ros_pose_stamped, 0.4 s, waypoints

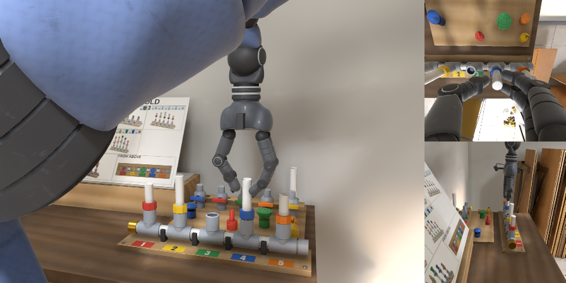R 589 -179 982, 0 0 -100, 19 -98 0, 22, tips 0 -23 176, 15 21 178, -15 21 178. Camera -35 -471 1168, 85 51 -14, 51 -86 -1
pose: {position: {x: 0.5890, y: -0.1792, z: 0.9819}, orientation: {x: -0.995, y: -0.097, z: 0.001, w: 0.001}}
gripper: {position: 0.0216}
thumb: {thumb_x: 0.0000, thumb_y: -0.0228, thumb_z: 0.1765}
index: {index_x: 0.0152, index_y: 0.0211, index_z: 0.1783}
middle: {middle_x: -0.0152, middle_y: 0.0214, middle_z: 0.1780}

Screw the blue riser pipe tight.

pose: {position: {x: 0.5878, y: -0.1807, z: 0.9819}, orientation: {x: -0.928, y: -0.373, z: 0.000, w: 0.000}}
gripper: {position: 0.0219}
thumb: {thumb_x: 0.0000, thumb_y: -0.0232, thumb_z: 0.1763}
index: {index_x: 0.0152, index_y: 0.0210, index_z: 0.1783}
middle: {middle_x: -0.0152, middle_y: 0.0220, middle_z: 0.1780}
